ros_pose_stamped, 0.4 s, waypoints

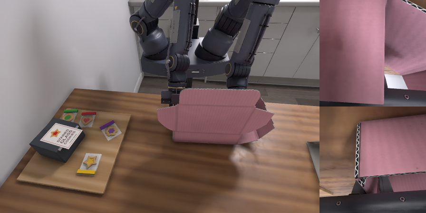R 511 -30 33, 60 0 -80, 1 100 0, 18. L 536 190 34, 76 1 -65, 0 100 0, 2. Base. Camera 931 -27 563, -68 -10 -72, -9 99 -4
right_pose: {position: {x: 0.5106, y: -0.0304, z: 0.0326}, orientation: {x: 0.004, y: 0.948, z: 0.001, w: 0.318}}
right_gripper: {position: 0.0180}
left_pose: {position: {x: 0.5360, y: 0.1904, z: 0.0340}, orientation: {x: -0.001, y: 0.908, z: 0.002, w: 0.419}}
left_gripper: {position: 0.0023}
base: {forward: 0.0000, left: 0.0000, turn_left: 0.000}

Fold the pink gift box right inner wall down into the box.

right_pose: {position: {x: 0.5113, y: -0.0346, z: 0.0279}, orientation: {x: 0.006, y: 0.948, z: -0.003, w: 0.319}}
right_gripper: {position: 0.0094}
left_pose: {position: {x: 0.5352, y: 0.1907, z: 0.0289}, orientation: {x: 0.004, y: 0.902, z: -0.001, w: 0.431}}
left_gripper: {position: 0.0000}
base: {forward: -0.0001, left: -0.0001, turn_left: 0.000}
